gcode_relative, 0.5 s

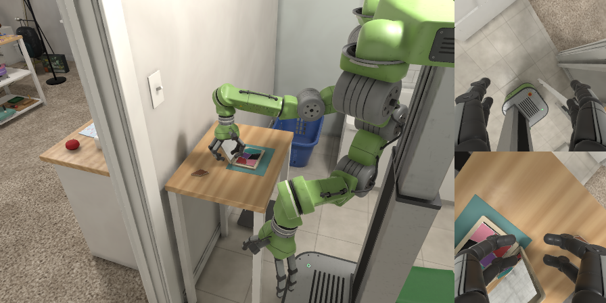R 515 -28 897, -6 15 -99, 74 67 5, 39, tips 18 -28 130, 18 27 130, -18 28 130, -18 -28 130. L 237 422 926, 20 3 -98, 79 -60 14, 126, tips 18 74 147, 18 -74 147, -18 -74 147, -18 74 147. Base. Camera 130 934 1644, 31 -76 -57, -94 -35 -3

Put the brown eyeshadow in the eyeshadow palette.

T1 G91 G1 X44.9 Y32.8 Z-0.5 A6.7 B1.3 C-33.7 S39.0
